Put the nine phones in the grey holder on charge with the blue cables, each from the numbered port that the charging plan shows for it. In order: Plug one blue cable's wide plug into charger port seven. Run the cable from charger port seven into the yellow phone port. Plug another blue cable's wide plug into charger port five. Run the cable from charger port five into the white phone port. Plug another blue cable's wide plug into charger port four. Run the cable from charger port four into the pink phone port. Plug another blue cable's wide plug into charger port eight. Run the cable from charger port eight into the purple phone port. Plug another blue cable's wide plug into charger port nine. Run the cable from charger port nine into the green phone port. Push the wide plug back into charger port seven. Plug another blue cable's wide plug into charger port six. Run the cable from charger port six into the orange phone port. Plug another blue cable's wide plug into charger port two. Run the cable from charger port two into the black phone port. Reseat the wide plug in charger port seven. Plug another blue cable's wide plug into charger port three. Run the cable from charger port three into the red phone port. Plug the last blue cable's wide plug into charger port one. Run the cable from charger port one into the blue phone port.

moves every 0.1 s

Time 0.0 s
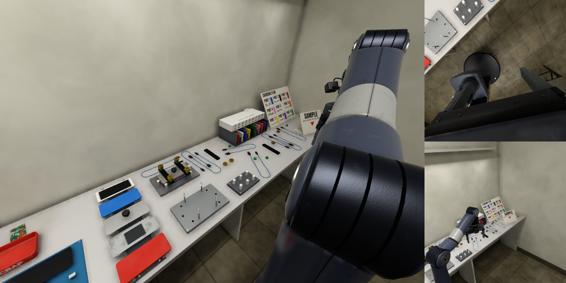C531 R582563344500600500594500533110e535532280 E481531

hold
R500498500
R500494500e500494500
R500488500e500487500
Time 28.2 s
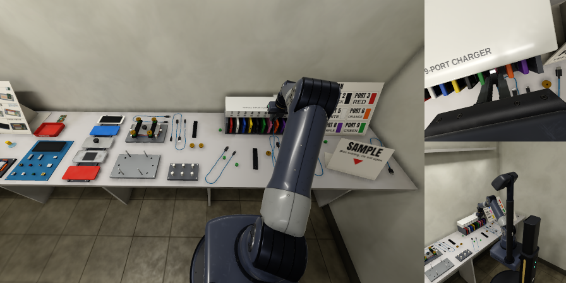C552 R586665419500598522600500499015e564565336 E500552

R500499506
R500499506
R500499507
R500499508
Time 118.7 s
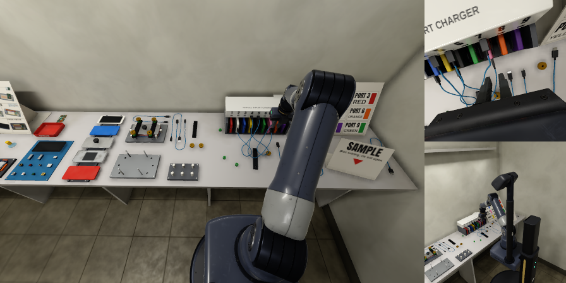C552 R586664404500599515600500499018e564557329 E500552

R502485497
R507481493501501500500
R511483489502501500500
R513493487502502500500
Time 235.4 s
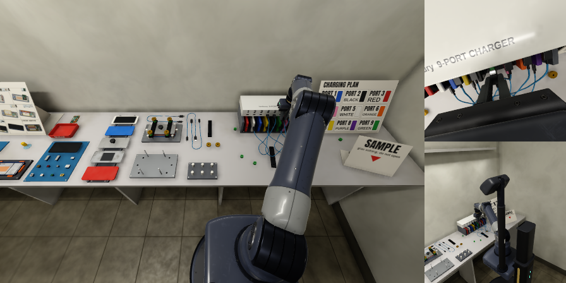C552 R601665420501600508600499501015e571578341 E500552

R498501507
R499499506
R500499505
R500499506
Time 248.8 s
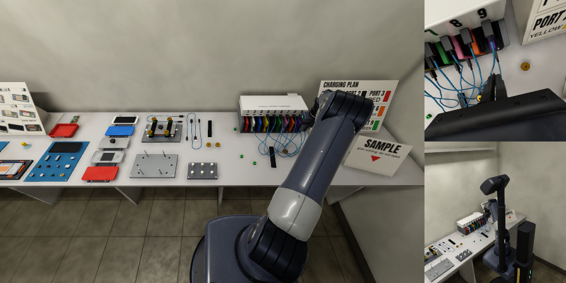C552 R625668403500599515600500501006e584571330 E500552

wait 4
R500499498
hold
hold
R500499499
hold
hold
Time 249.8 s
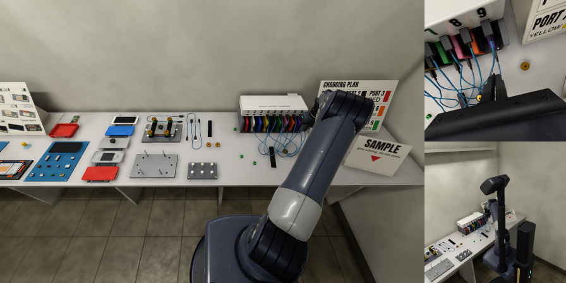C552 R625668402500599515600500500006e584571330 E500552

R498499502500502500500
R496499506500506500500
R493501510500509500500
R491503513500510500500
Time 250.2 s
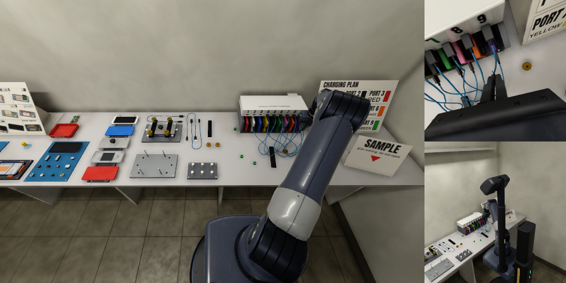C552 R623669405501599515600500492006e583572332 E500552

R491509511500508500500
R493515507
R494518504500498500500
R495518502500493500500
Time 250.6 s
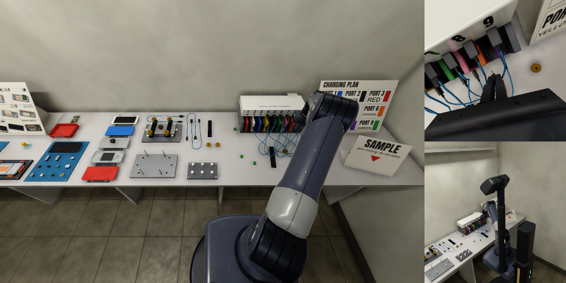C552 R620675409502599514599500487006e582577335 E500552

R497515502501491500500
R499513502501492500500
R500508503500494500500
R499504504500496500500
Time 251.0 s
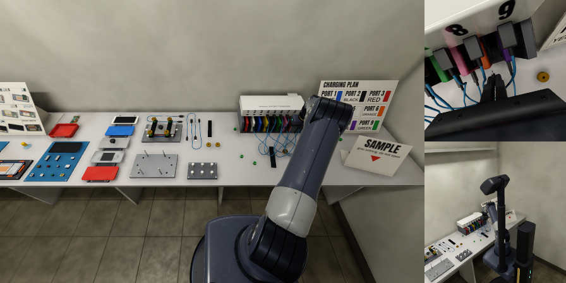C552 R619681410500599515600500499006e583581337 E500552

R499501505500498500500
R500500505
R500499505
R499498506
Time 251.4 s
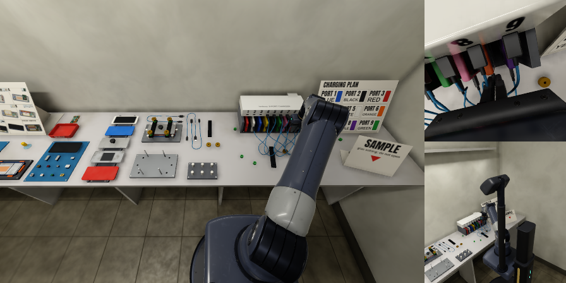C552 R619681413500599515600500501006e583584338 E500552

R499499506
R500499507
R500499507
R500499507
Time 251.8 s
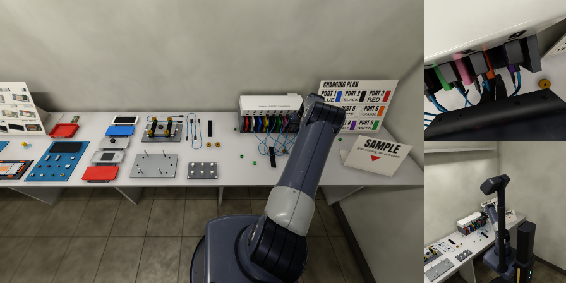C552 R619681415499599514600500501006e583587340 E500552

hold
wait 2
R499499504
R499499502
R499499501
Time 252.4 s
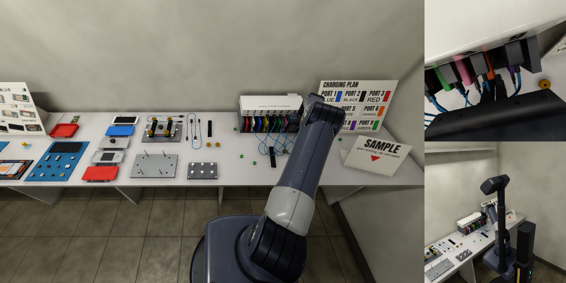C552 R619681415500599514600500500006e582587340 E500552

R499499500501500500512
hold
R500499499
hold
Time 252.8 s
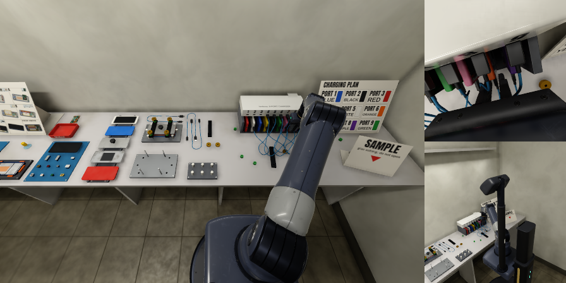C552 R619681415500599515600500500018e582586339 E500552

R500498499
R499494498
R499489496
R500480492
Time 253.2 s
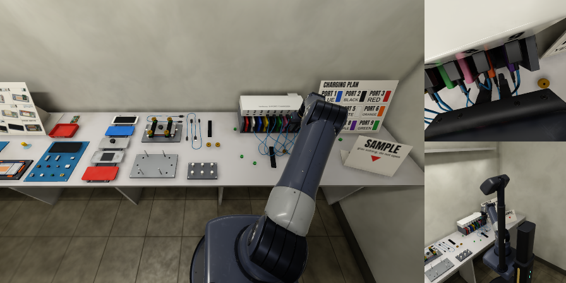C552 R619679414500599515600500500018e582584338 E500552

R500473489
R500469487
R500469486
R500476488
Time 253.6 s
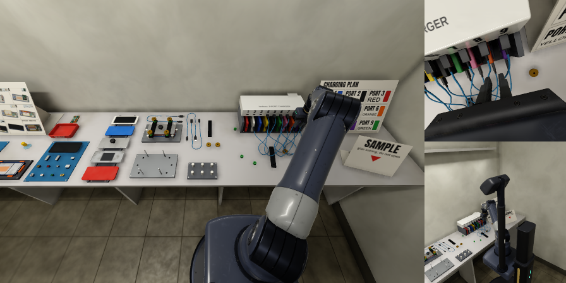C552 R619667409500599515600500500018e581573333 E500552

R499484492
R499492495
hold
hold
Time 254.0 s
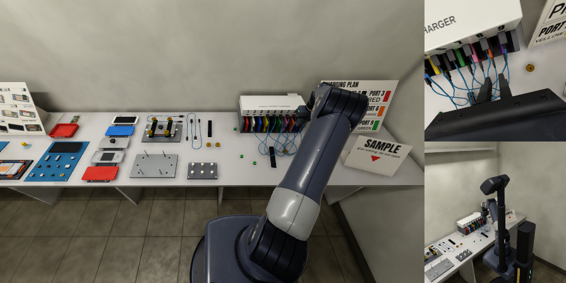C552 R619663407500599515600500500018e580569331 E500552

hold
R499492499500499500506
R496485499500498500500
R487480499500492500500
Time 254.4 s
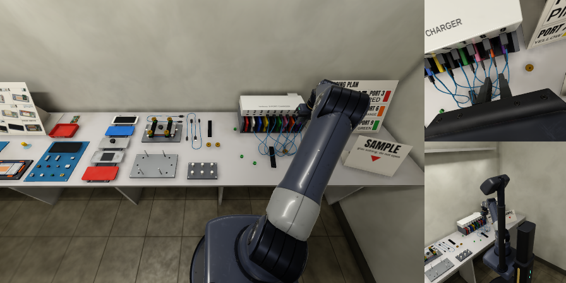C552 R618659407499599515600500503018e580568331 E500552

R475480499500484500500
R460483498500474500500
R447487497500465500500
R439493497500459500500
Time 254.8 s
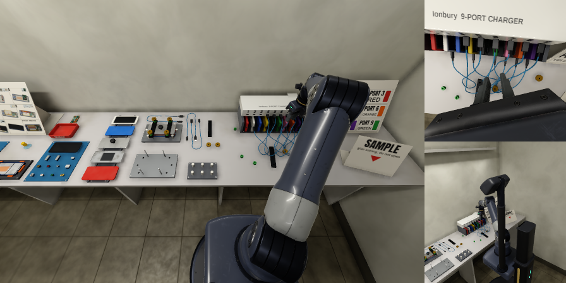C552 R602653407494599514592500538024e572560328 E500552

R434497497500456500500
R432499497500455500500
R433500497500455500500
R433501497500455501500
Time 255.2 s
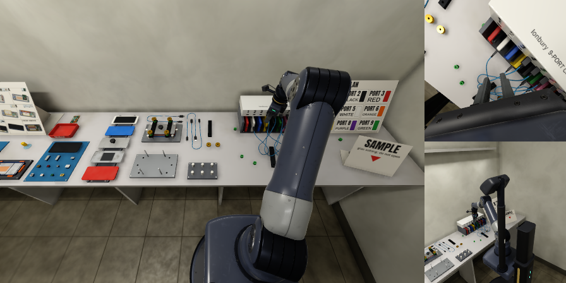C552 R569652405486599506539500592024e560555329 E500552

R433502497500455501500
R434505497500456501500
R435508497500456501500
R434509497500456501500
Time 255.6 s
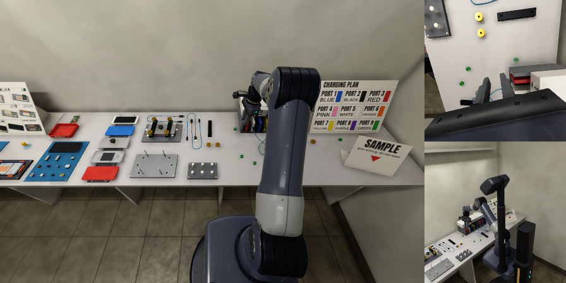C552 R540655404485599495472500596024e547556332 E500552

R434508497500456500500
R435505497499456500500
R433502497499455501500
R435502497500457501500
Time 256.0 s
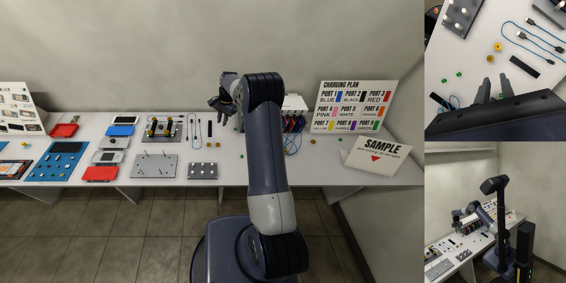C552 R510658403491599486418501557024e531561336 E500552

R436505497500457501500
R445516497500463500500
R453527498500469500500
R464535498500475501500
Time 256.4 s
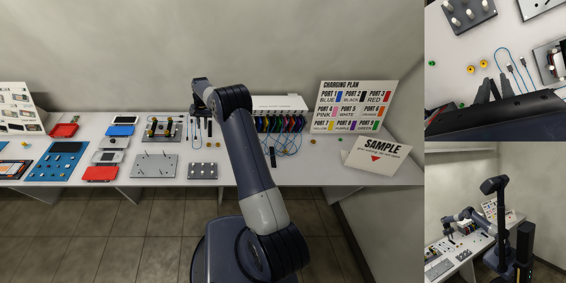C552 R487667402500598483400501506024e515572339 E500552

R476536498500483501500
R485529499500490500500
R492519499500495500500
R498509499501497501500
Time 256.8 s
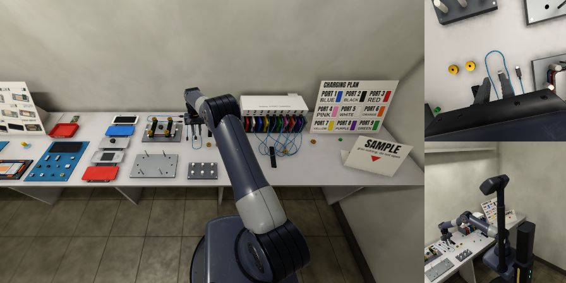C552 R481678402502598482400501491024e509582342 E500552

hold
hold
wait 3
R502499500
hold
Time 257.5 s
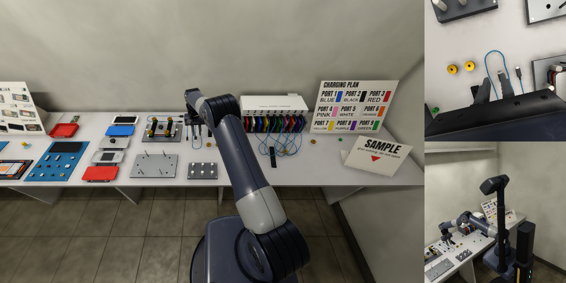C552 R481678402502599483400500491024e509582342 E500552

hold
hold
R499504501
R497510503500501500500
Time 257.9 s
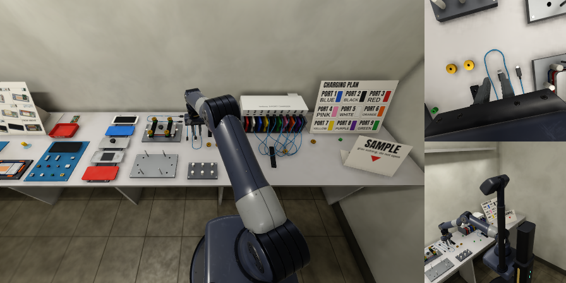C552 R481679402502599483400500491024e509583342 E500552

R495515504
R494516505
R495514504
R496511502499501500500
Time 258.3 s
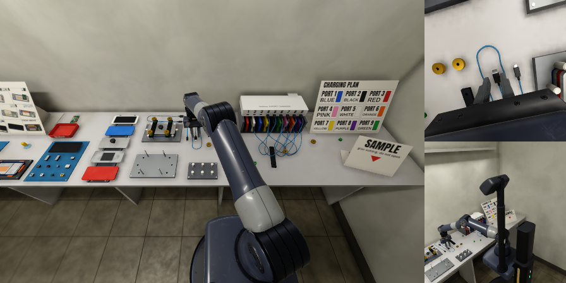C552 R478686405502598483400500492024e507591344 E500552

R498506501
hold
hold
hold
R501501500505499501500
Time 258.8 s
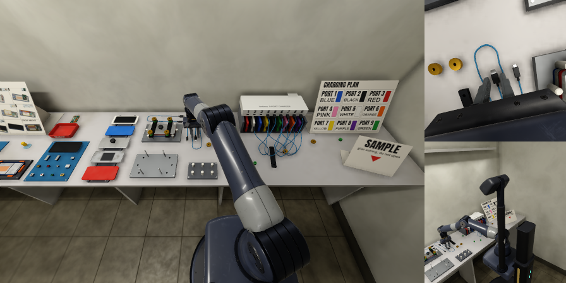C552 R478688405502598482400501493024e507594345 E500552

R501504500510499502500
R501505500510499501500
R501505500507500501500
hold
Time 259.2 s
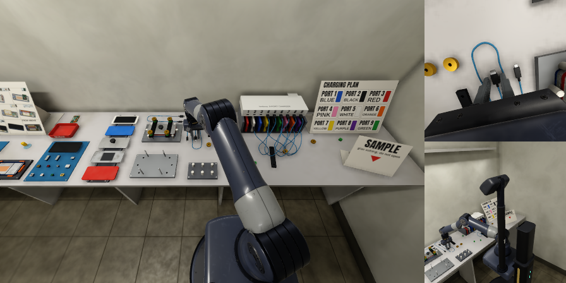C552 R478690405500600494400500492024e507587343 E500552

R501499500501500500500
R501499500
R501499499500500500476
hold
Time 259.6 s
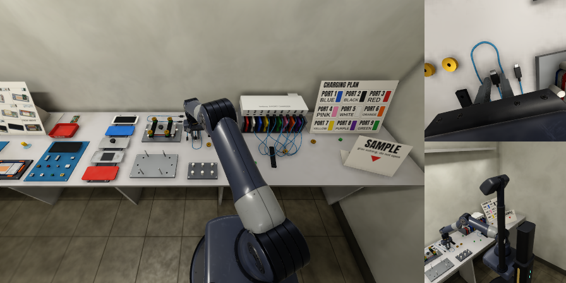C552 R478691406500600495400500492022e507586343 E500552

hold
hold
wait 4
R501498499
R501496499
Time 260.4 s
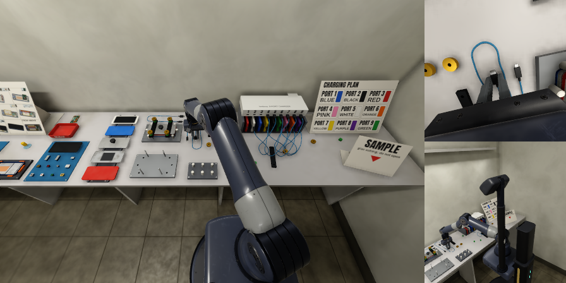C552 R478690406500600495400500492015e507586343 E500552

R501492500501501500500
R501490501501503500500
R501487502500507500500
R501484503500511500500
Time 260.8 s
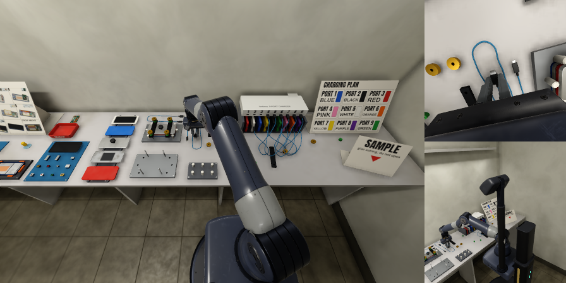C552 R478686407500600496400500499015e507584342 E500552

R502479505500514501500
R502475506499516501500
R503471506498520500500
R504469506497523500500
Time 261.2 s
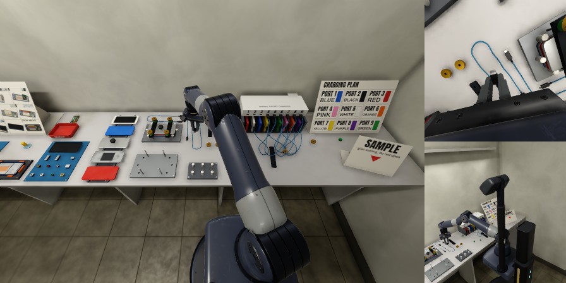C552 R478676409498600495403500523015e509581341 E500552

R504465507496526502500
R504461508496530503500
R504457509495534504500
R503456511494535505500
